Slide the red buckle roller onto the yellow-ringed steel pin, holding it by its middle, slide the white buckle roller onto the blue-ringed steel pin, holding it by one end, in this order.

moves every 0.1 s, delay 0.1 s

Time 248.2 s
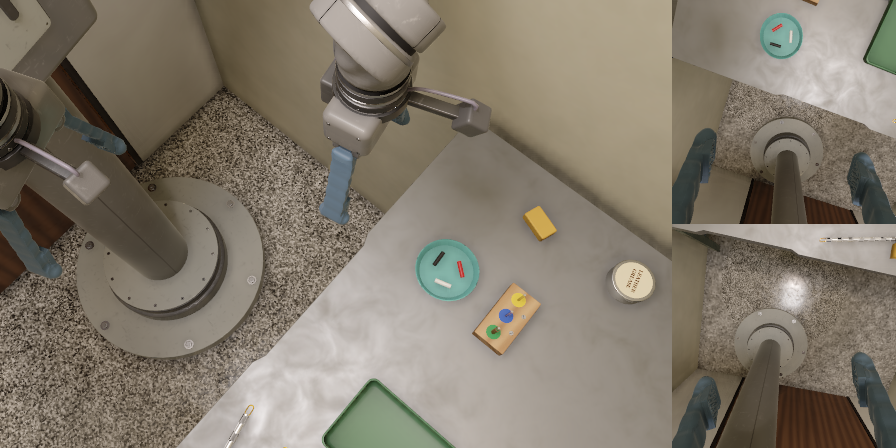C572 R433644301500600500466500406124e393598230 L506658318500600500450500414124e501602401

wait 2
L501502497499498500500
L502505491497495500500
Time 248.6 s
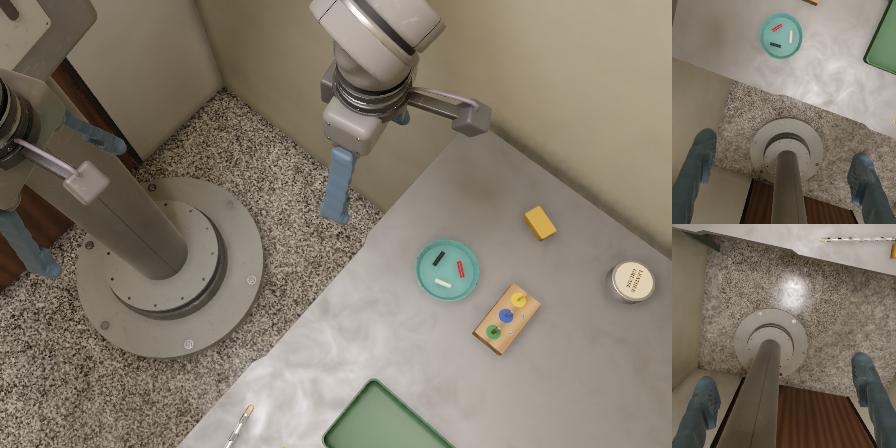C572 R433644301500600500466500406124e393598230 L506658318500600500450500414124e501602401

L503509485495491501500e505517496
L504512479493487501500e507526494
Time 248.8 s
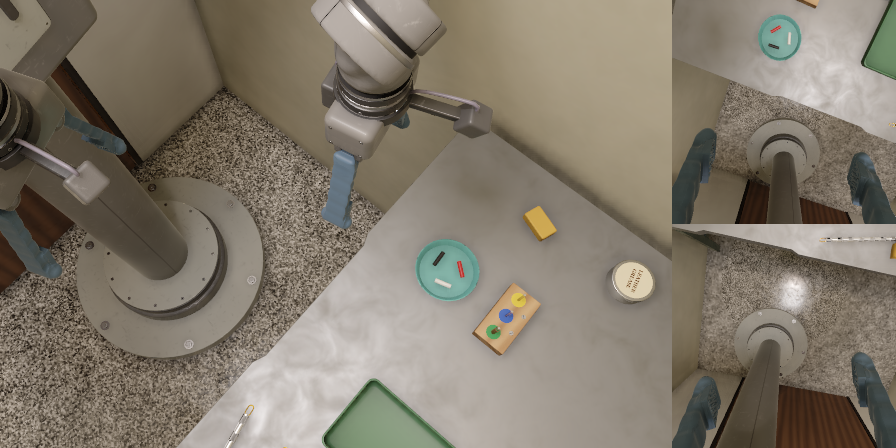C572 R433644301500600500466500406124e393598230 L507659316500600498452498412124e501602401

L506515473490482502500e508534493
L508518468488478504500e508540493
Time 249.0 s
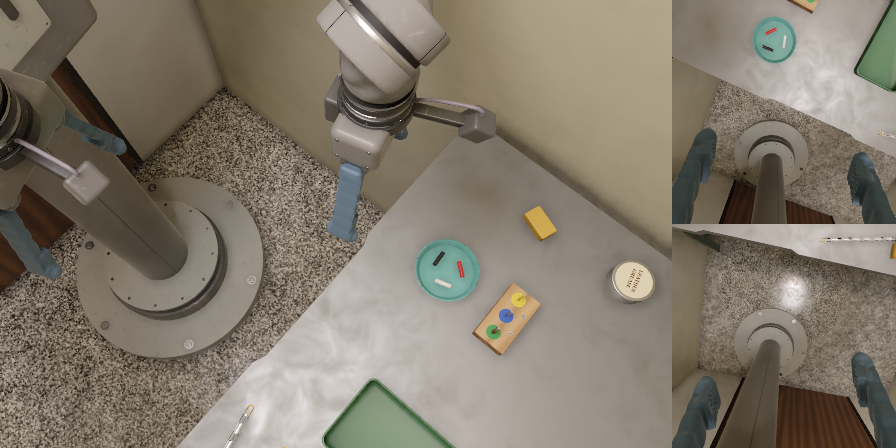C572 R433644301500600500466500406124e393598230 L507661313500600494459494409124e502606400

L511521465486473506500e507547493
L514524464485468508500e506553494
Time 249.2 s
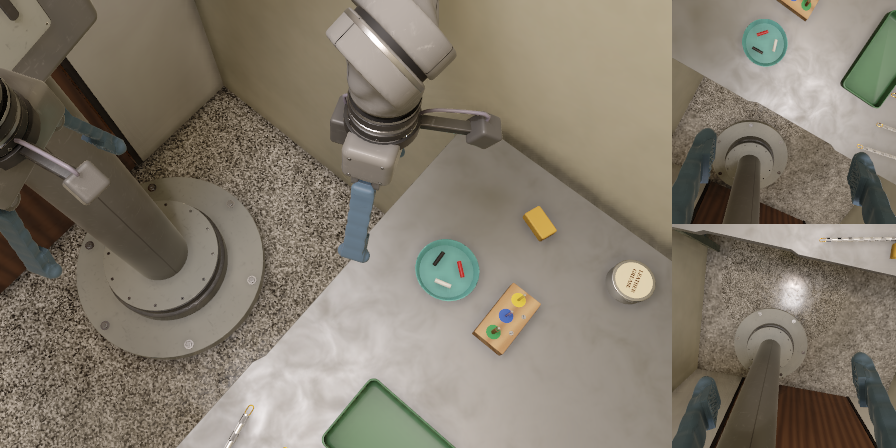C572 R433644301500600500466500406124e393598230 L509664307498599487472487405124e503612398

L517527465484464510500e504559495
L522530467484460512500e501564497
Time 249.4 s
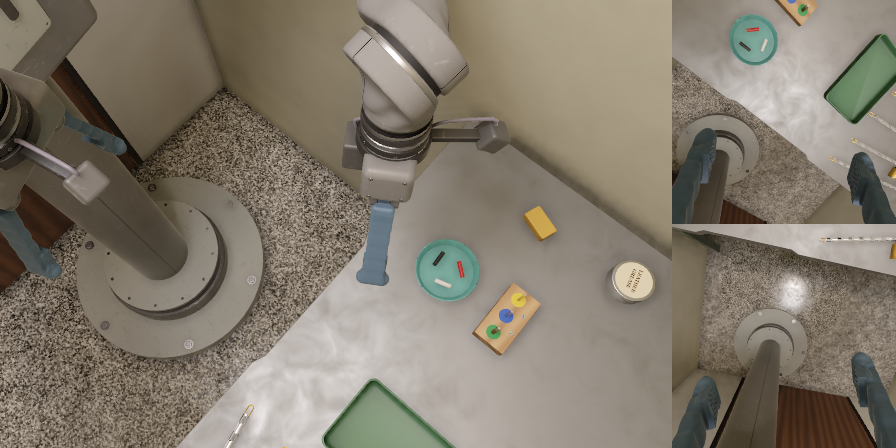C572 R433644301500600500466500406124e393598230 L511668301497598478491478403124e504620397

L527533471484457515500e498568500
L531537477484454518500e494569503
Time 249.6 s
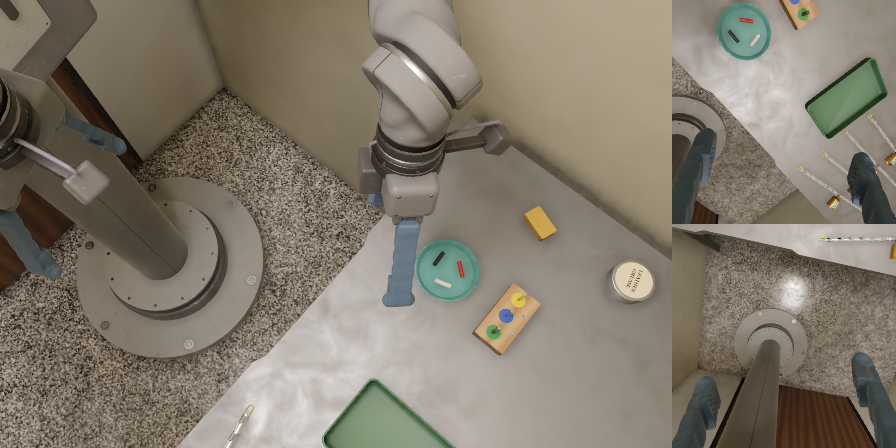C572 R433644301500600500466500406124e393598230 L514673296496595469515470406124e505631396

L535541485485452520500e490570506
L538546494487451521500e486569509
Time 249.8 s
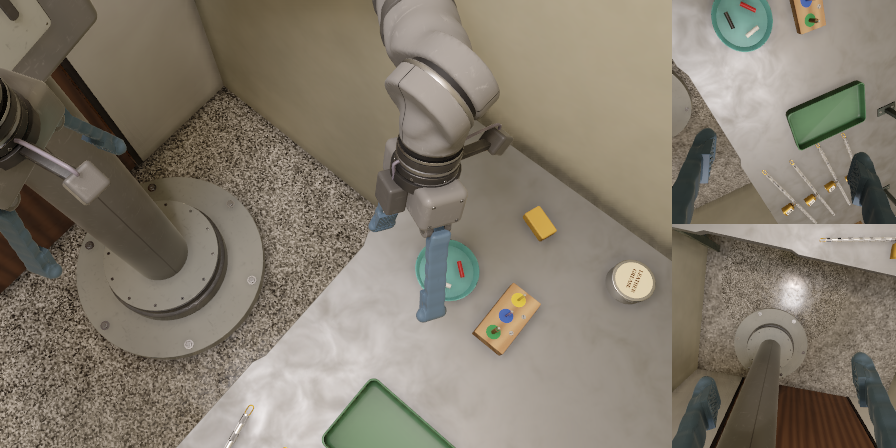C572 R433644301500600500466500406124e393598230 L520679292495591460542465416124e504642395

L540550502489451521500e482566510
L540553510490452521500e480562512
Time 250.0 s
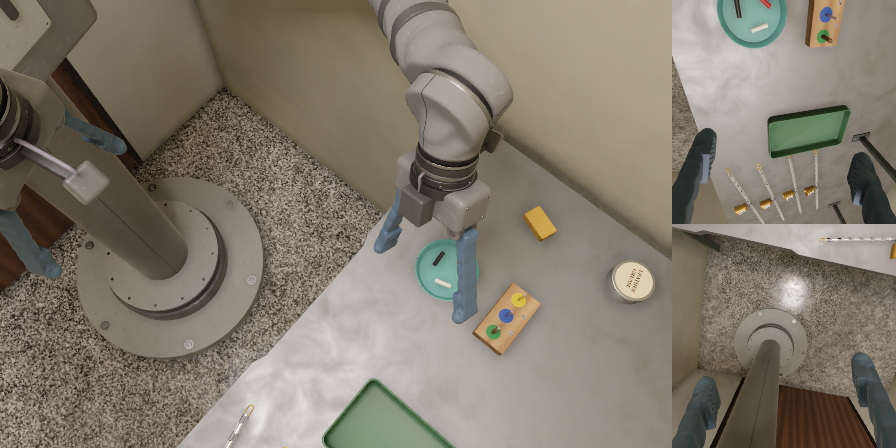C572 R433644301500600500466500406124e393598230 L526687291496588452568467434124e502653396

L539555516492454521500e478557513
L536555522493457520500e477551514
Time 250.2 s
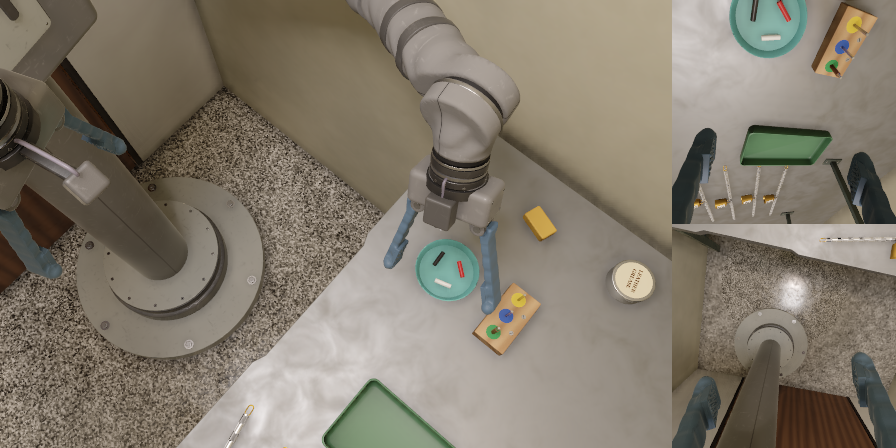C572 R433644301500600500466500406124e393598230 L532695292499585447587474457124e499663398

L531553525495462518500e478544513
L526548526496467515500e480537513
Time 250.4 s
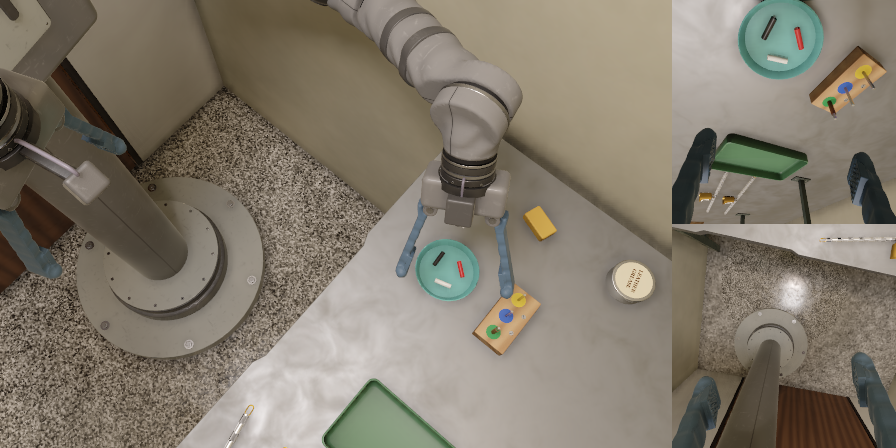C572 R433644301500600500466500406124e393598230 L538705296502583444597484481124e495672400

L520541524498473512500e482530511
L515531520499480509500e486522509
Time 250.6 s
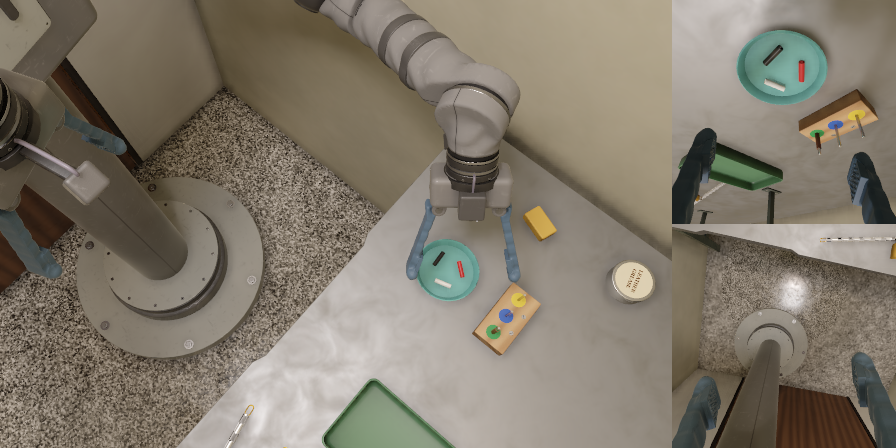C572 R433644301500600500466500406124e393598230 L543713300505582443600493499124e492678402

L509521514499486506500
L505511508
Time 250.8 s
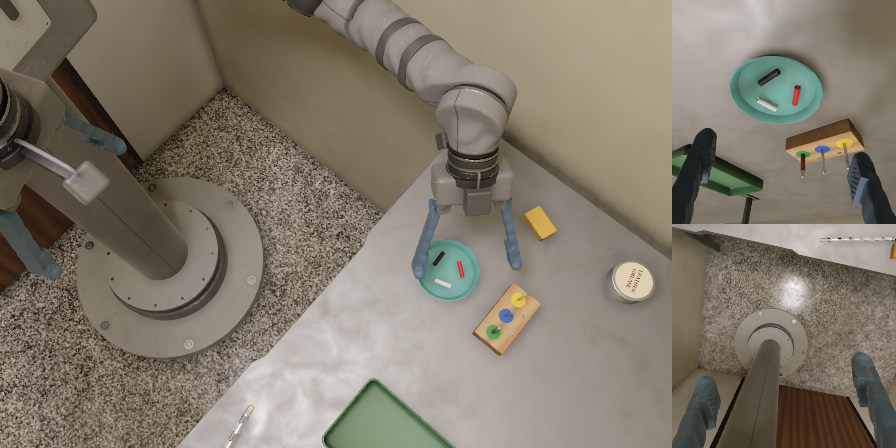C572 R433644301500600500466500406124e393598230 L545718304507582443599499511124e489683404

hold
hold
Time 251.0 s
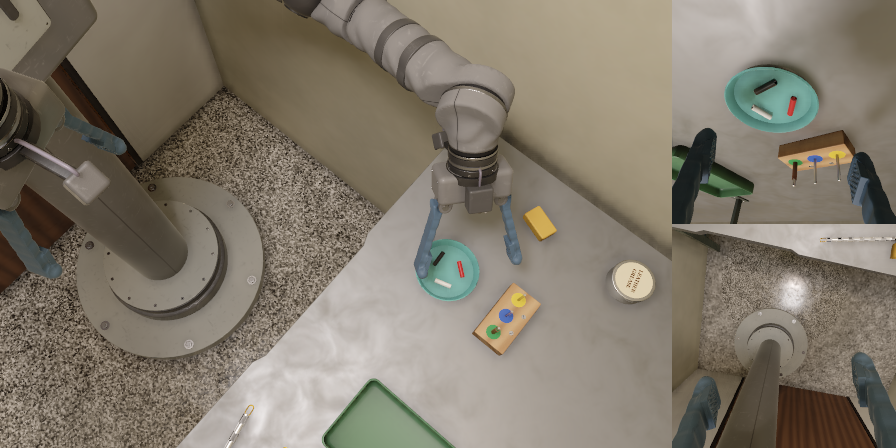C572 R433644301500600500466500406124e393598230 L546719305508582443599500515124e488684404

hold
L500503500501500500460
L500506500500500500460e501498502
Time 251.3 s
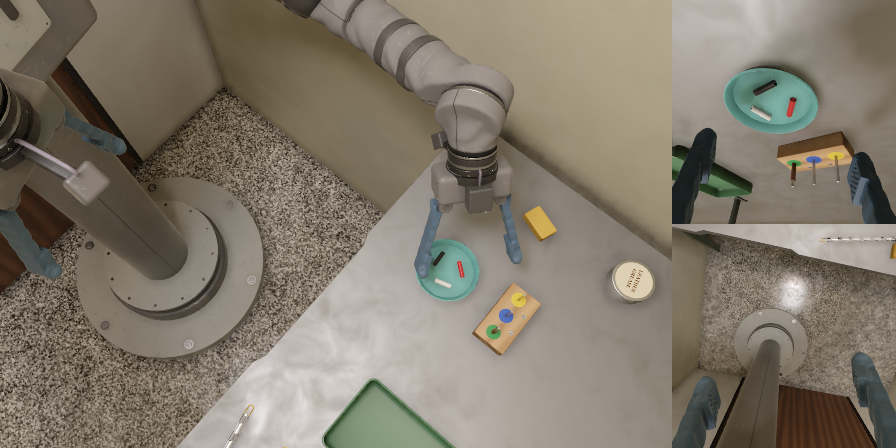C572 R433644301500600500466500406124e393598230 L546719305509582443599500515124e488685405

L500508500500500500460e502498504
L500508500500500500460e502498505
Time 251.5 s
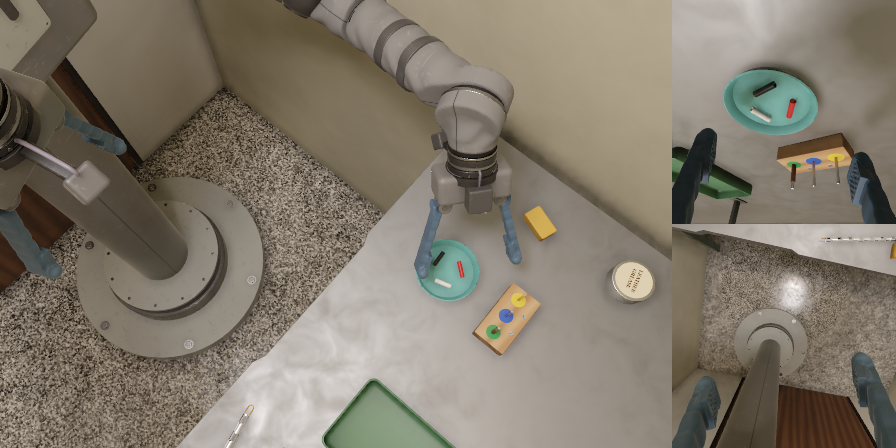C572 R433644301500600500466500406124e393598230 L546720305509582443599500515117e488685405

L500508500500500500460e502498504
L500508500500500500460e502498504
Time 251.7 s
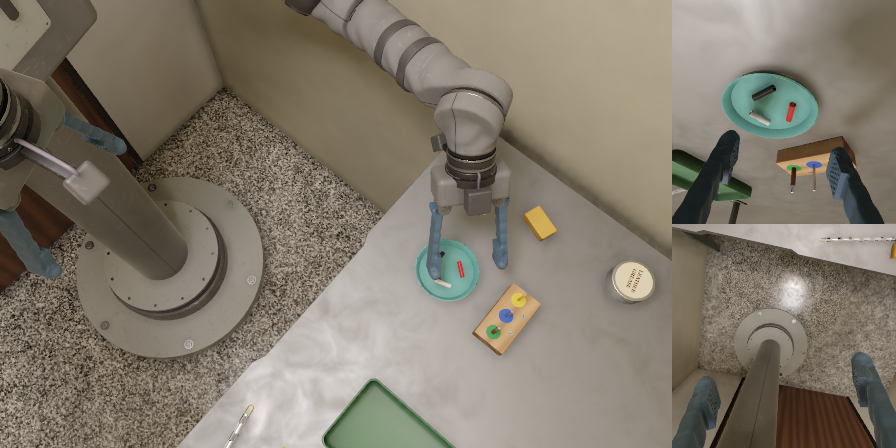C572 R433644301500600500466500406124e393598230 L546722305509582443599500515084e488684405

L500508500500500500460e502498504
L500508500500500500460e501498504
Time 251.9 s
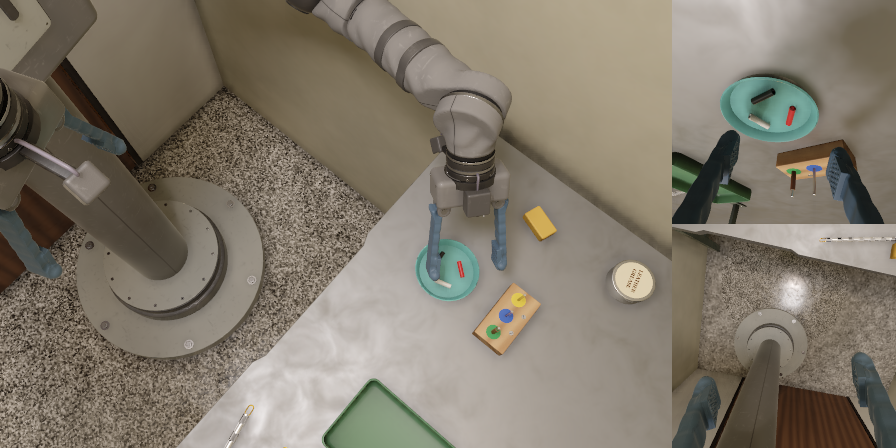C572 R433644301500600500466500406124e393598230 L546723305509582443599500515083e489684406

L500508500500500500460
L500508500500500500469
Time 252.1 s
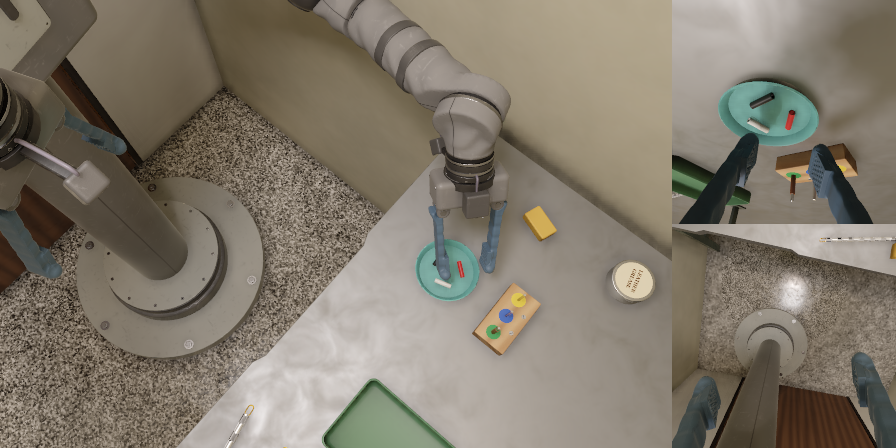C572 R433644301500600500466500406124e393598230 L546724305509582443599500515044e489683407

L500508500
L500509500
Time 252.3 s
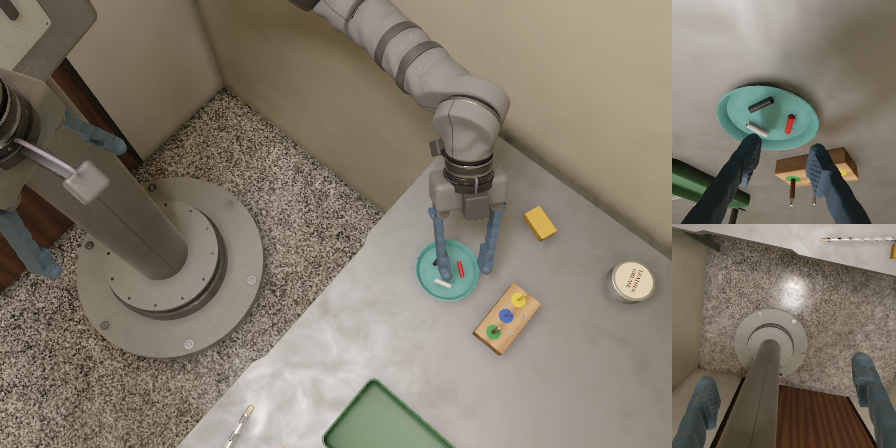C572 R433644301500600500466500406124e393598230 L546726305509582443599500515044e489683407

L500513500
L500516500
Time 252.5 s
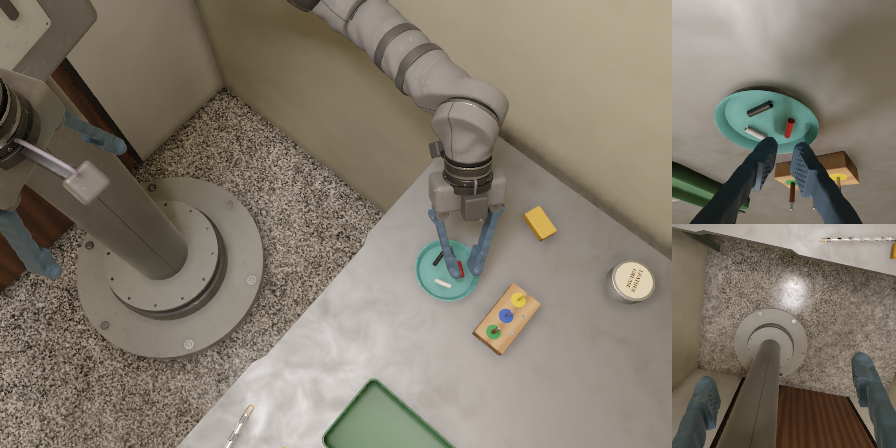C572 R433644301500600500466500406124e393598230 L546727305509582443599500515013e489684407

L500514500
L500510500
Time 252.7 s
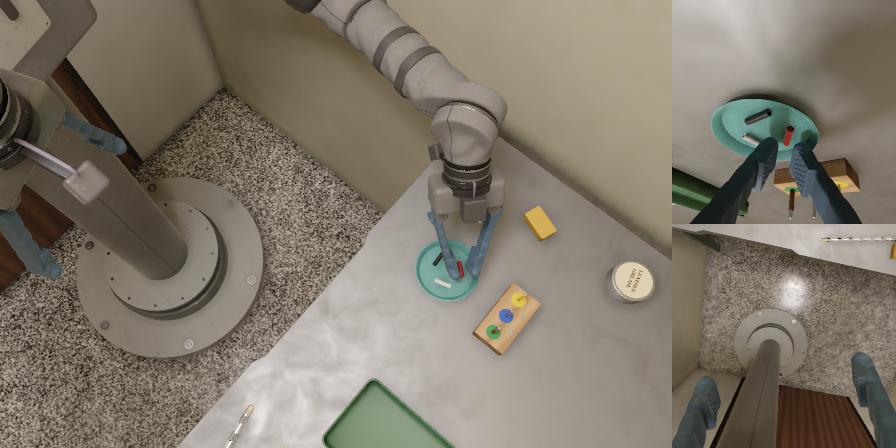C572 R433644301500600500466500406124e393598230 L546730305509582443599500515013e488685406

hold
hold
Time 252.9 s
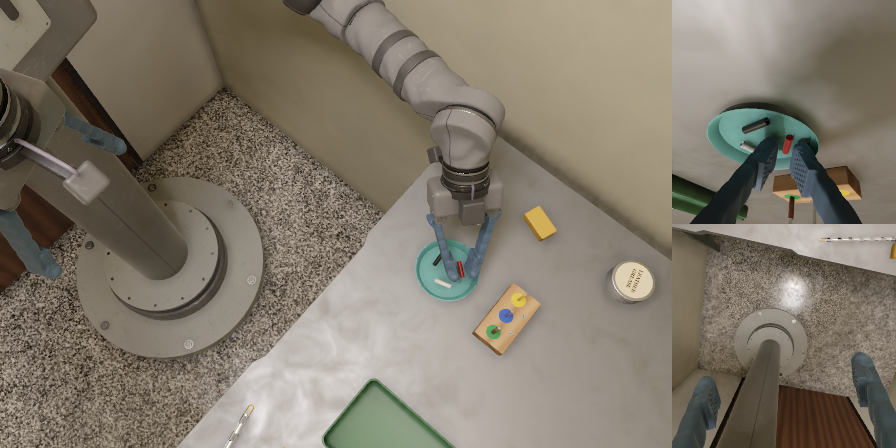C572 R433644301500600500466500406124e393598230 L546732305509582443599500515013e487685406

hold
L500502500500500500494
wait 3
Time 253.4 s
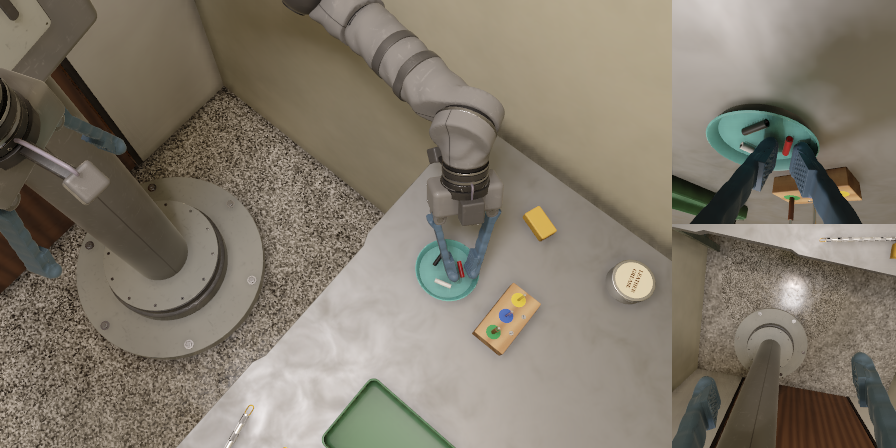C572 R433644301500600500466500406124e393598230 L546732305509582443599500515013e487685406

hold
hold
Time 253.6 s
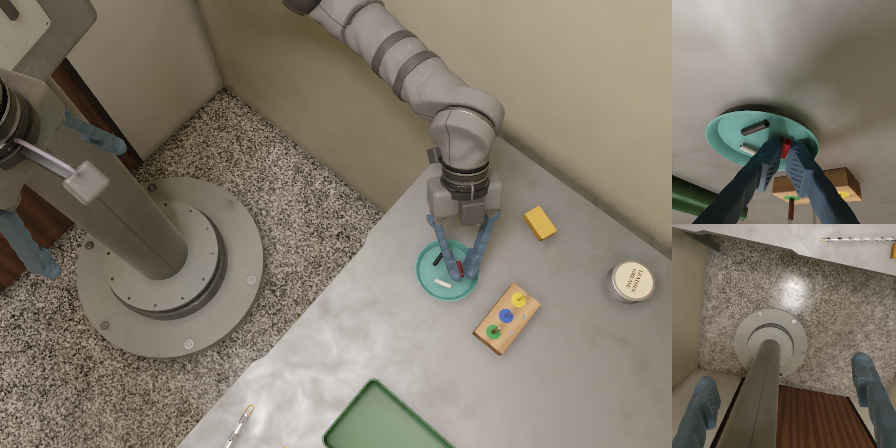C572 R433644301500600500466500406124e393598230 L546732305509582443599500515006e487686406

L500500500
L500498500
L500493500
L500488500
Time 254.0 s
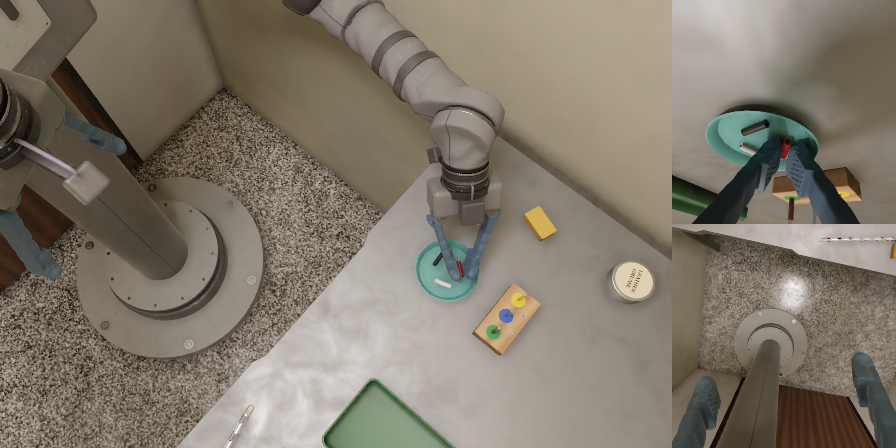C572 R433644301500600500466500406124e393598230 L546732305509582443599500515006e487685406

L500487500
hold
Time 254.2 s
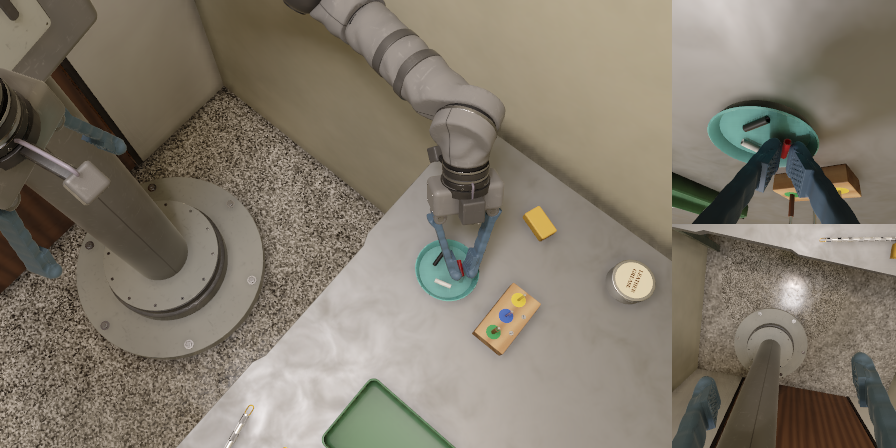C572 R433644301500600500466500406124e393598230 L546730305509582443599500515006e488685407

hold
hold
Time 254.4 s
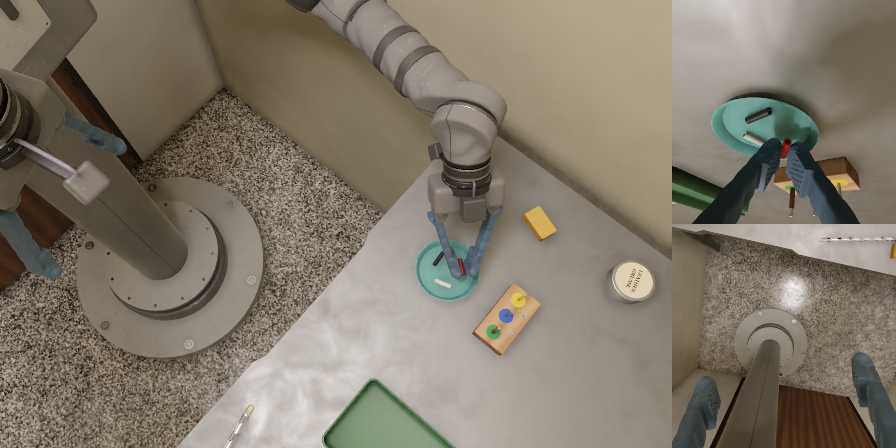C572 R433644301500600500466500406124e393598230 L546728305509582443599500515006e488684407

hold
L500487500
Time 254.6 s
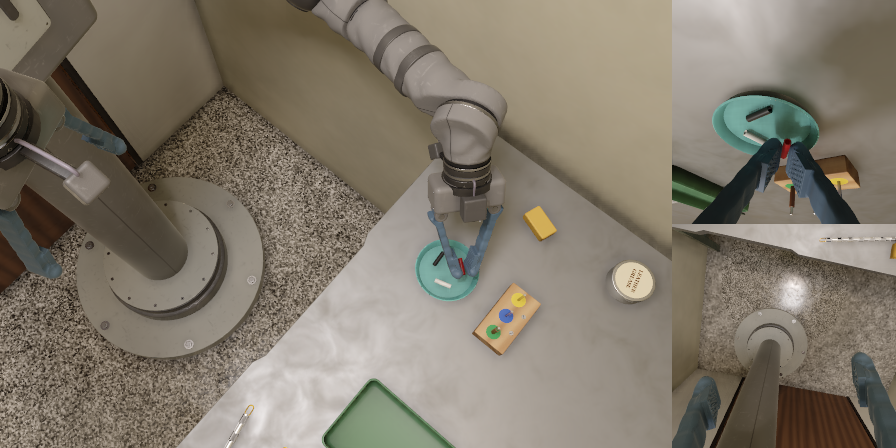C572 R433644301500600500466500406124e393598230 L546728305509582443599500515006e488684407

L500475500
L500466500
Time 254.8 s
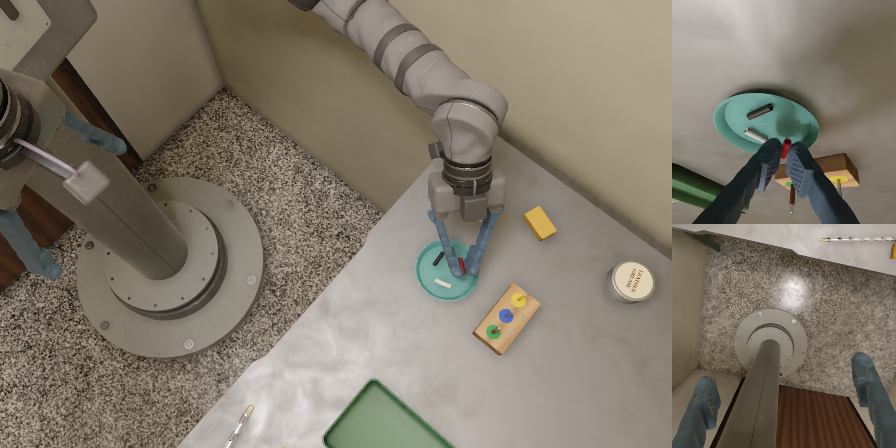C572 R433644301500600500466500406124e393598230 L546726305509582443599500515006e489684407

L500467500
L500476500
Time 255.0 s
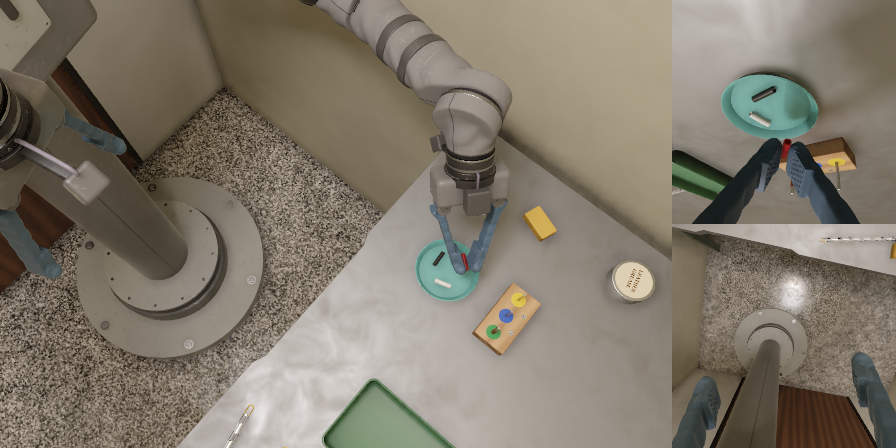C572 R433644301500600500466500406124e393598230 L546720305509582443599500516006e490682408

L500487500
hold
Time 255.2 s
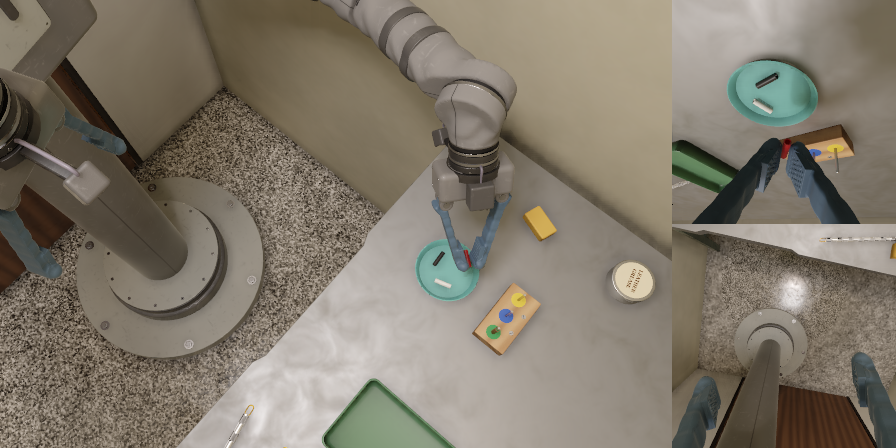C572 R433644301500600500466500406124e393598230 L546716305509582443599500515006e492679408

hold
hold
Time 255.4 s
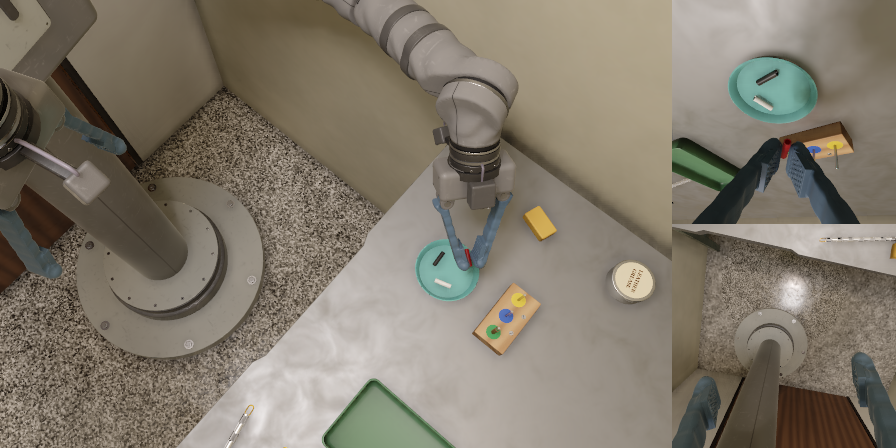C572 R433644301500600500466500406124e393598230 L546715305509582443599500515006e492679408

L501500499499494504500
L504499498497487509500e495507494
L508498496493473518500e495508493
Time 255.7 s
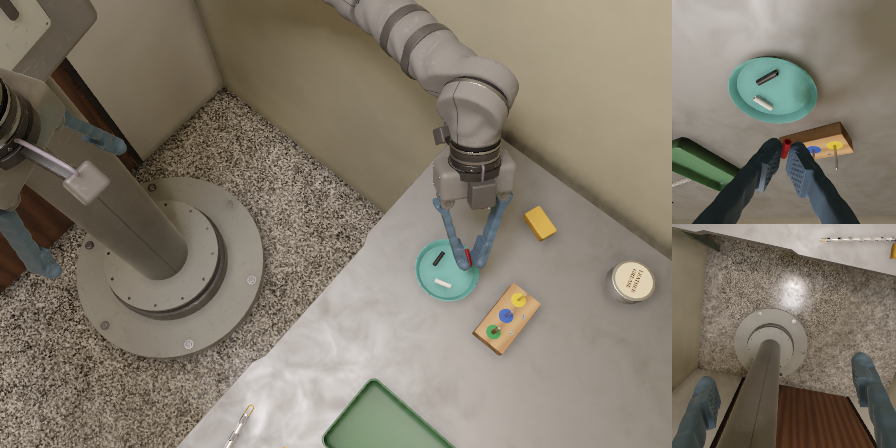C572 R433644301500600500466500406124e393598230 L546715305509582443599501517006e492679408

L512497493490461527500e495508491
L515496492488453533500e495507489
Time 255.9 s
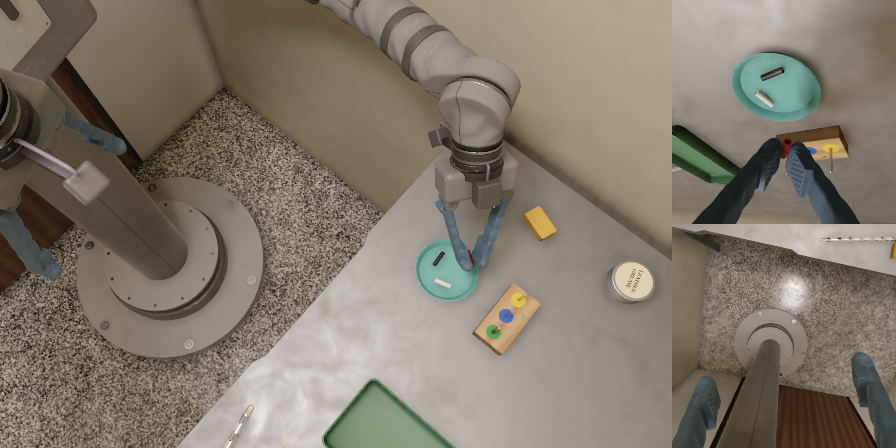C572 R433644301500600500466500406124e393598230 L547715304509581442595510528006e491680407

L517496491487450537500e495506489
L517497491486450538500e494507487
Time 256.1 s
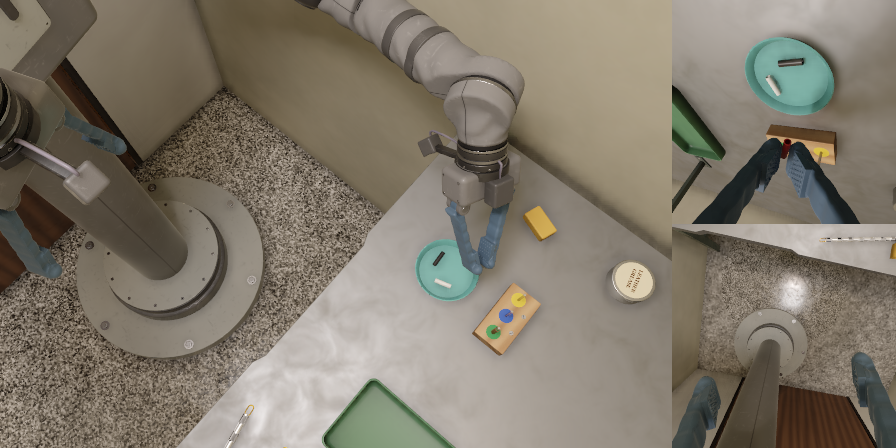C572 R433644301500600500466500406124e393598230 L549715303510579439582529550006e490681405

L518498491485450539500e496505489
L518498491485451540500
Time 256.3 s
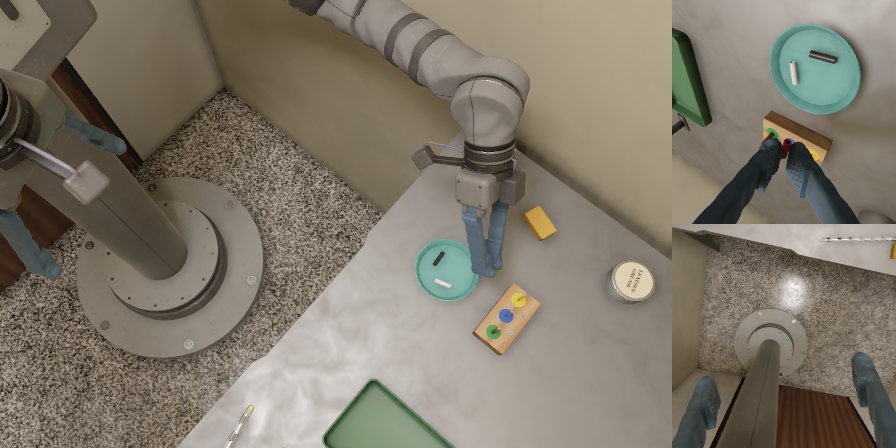C572 R433644301500600500466500406124e393598230 L552714302511576436556549567006e490682403

L518498491485452541500e496504487
L518499491484453542500e495504486
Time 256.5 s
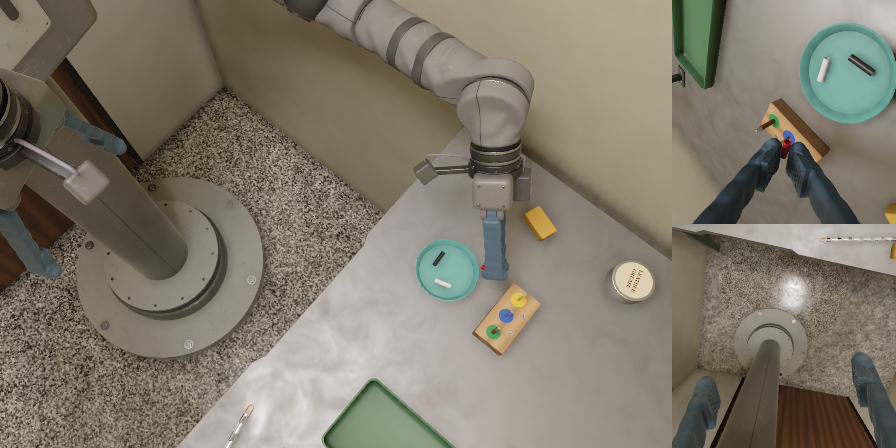C572 R433644301500600500466500406124e393598230 L555714300512573433522564574006e489683401

L517501491484454543500
L516502492483455544500e494505487
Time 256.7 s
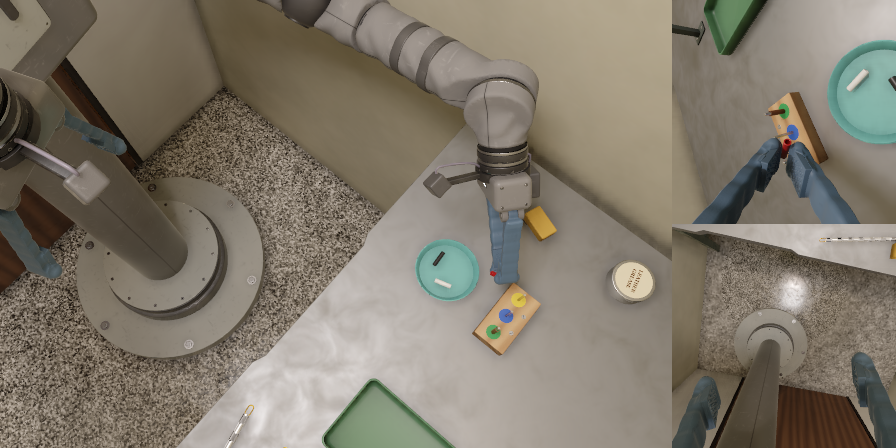C572 R433644301500600500466500406124e393598230 L558713299514570430486571569006e488683399

L514503493483456545500e493506486
L513505494483457546500e492507486
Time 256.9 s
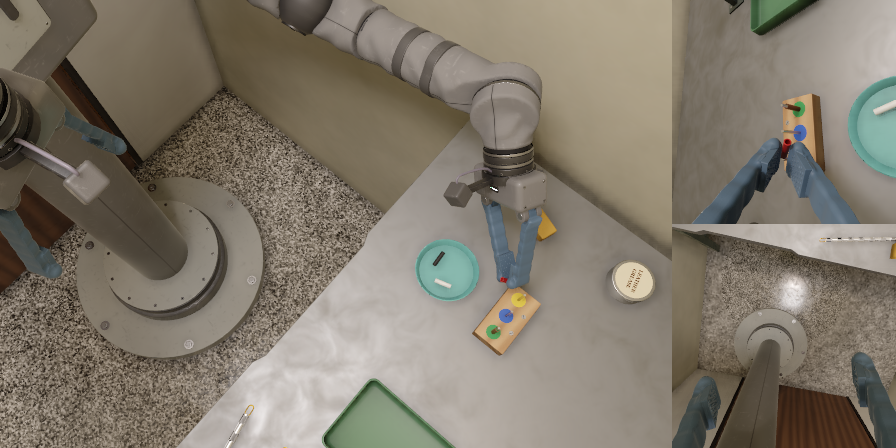C572 R433644301500600500466500406124e393598230 L561714297515567427452569554006e487684396

L511506494483458546500e492507489
L509508495482460547500e491508490
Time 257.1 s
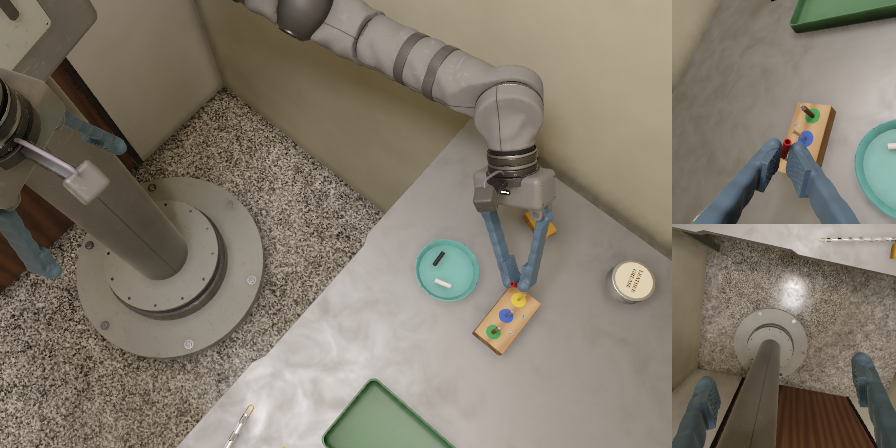C572 R433644301500600500466500406124e393598230 L563714296516564425424557532006e486685394

L507508496482462546500
L504508498485469538500
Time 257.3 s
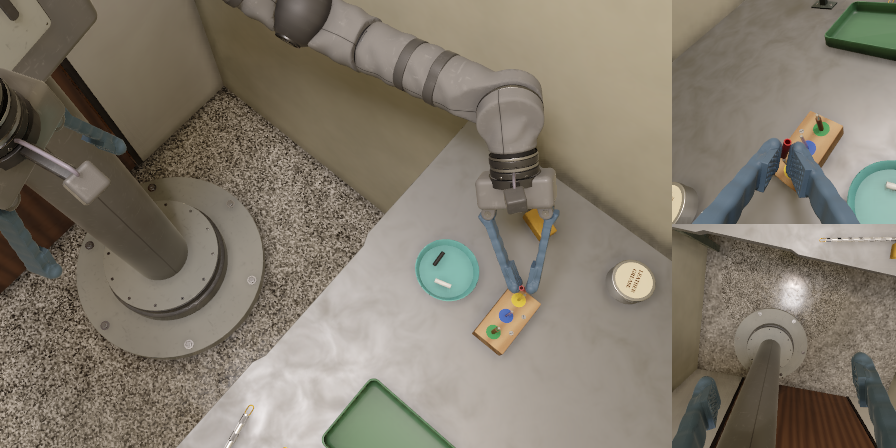C572 R433644301500600500466500406124e393598230 L565715295517561422407536507006e485686392

L502507498489478527500
L501506499494488515500
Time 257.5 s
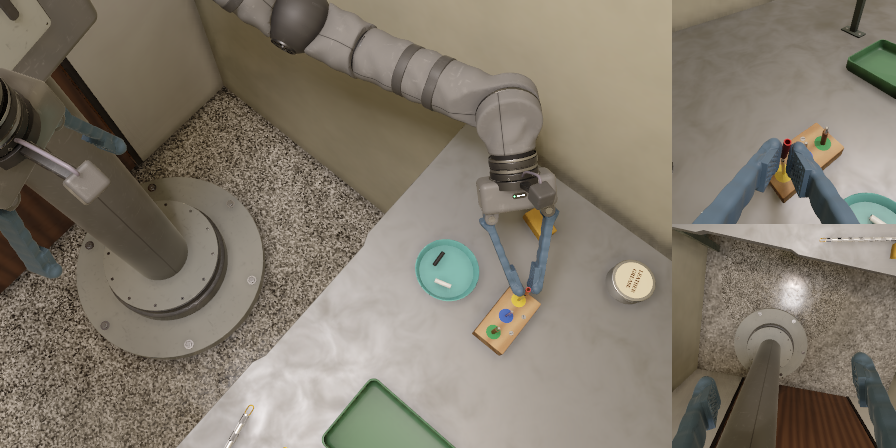C572 R433644301500600500466500406124e393598230 L566717295518557420402511486006e483688390

L501505500
hold
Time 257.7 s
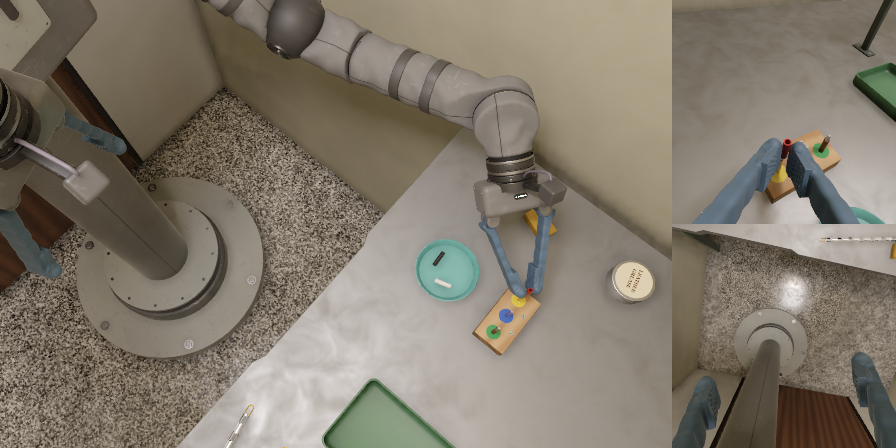C572 R433644301500600500466500406124e393598230 L566718294519556419403499476006e482689389

hold
hold
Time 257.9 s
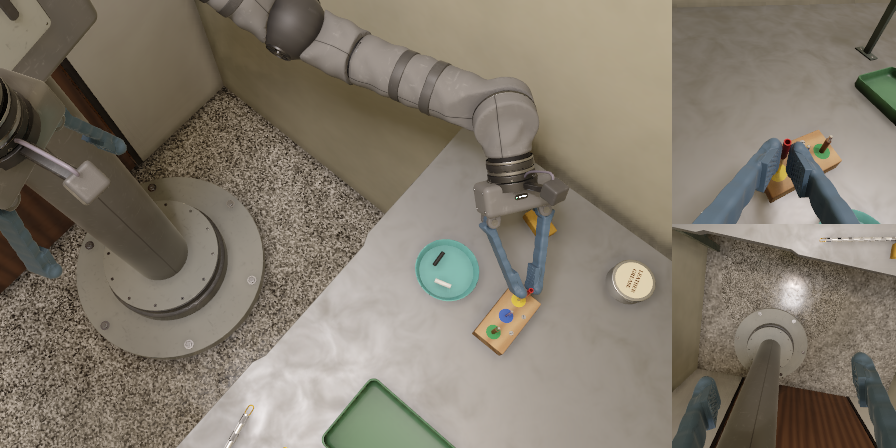C572 R433644301500600500466500406124e393598230 L566718294519555419403497475006e482689389

L500501500
L499502500
L499503500
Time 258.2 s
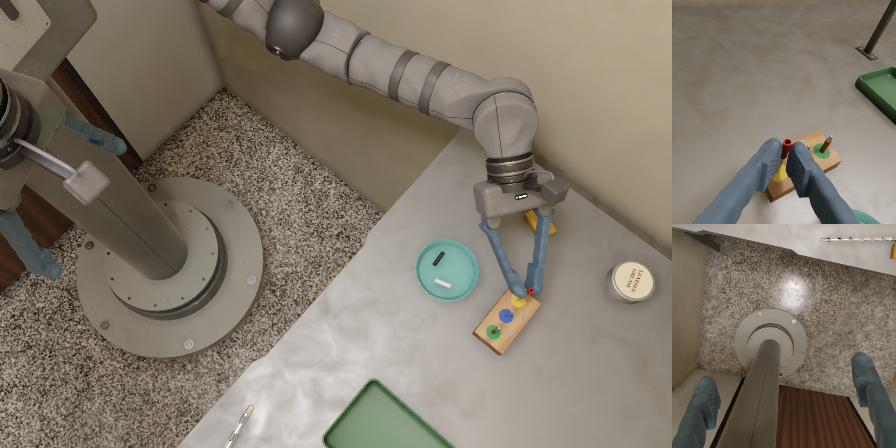C572 R433644301500600500466500406124e393598230 L566719294519555419403497475006e481689389

L500503500
L500503500
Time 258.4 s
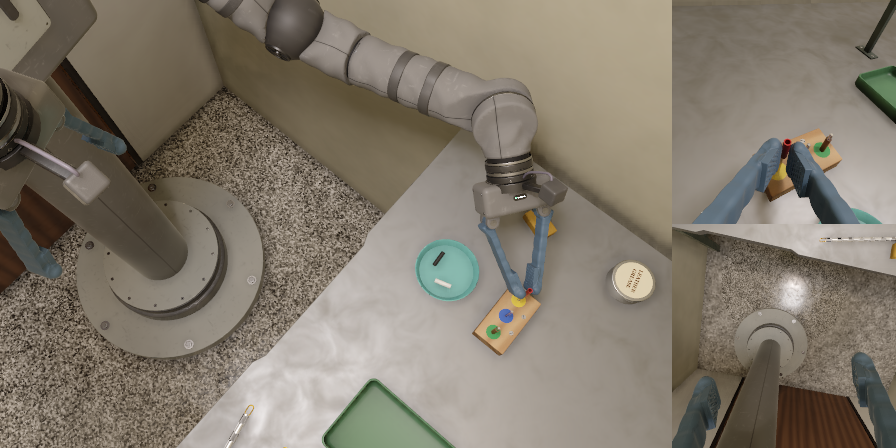C572 R433644301500600500466500406124e393598230 L566719294519555419403497475006e481689389

L500504500
L500506500
